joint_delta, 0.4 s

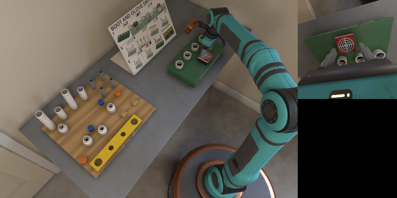R joints 29 4 104 0 72 -44, 604 -300 119, 0 0 -100, -27 96 0, 71. Base. Camera 156 432 989, 40 -30 -87, -60 -80 0

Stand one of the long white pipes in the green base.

R422475464499559636479 B500500500
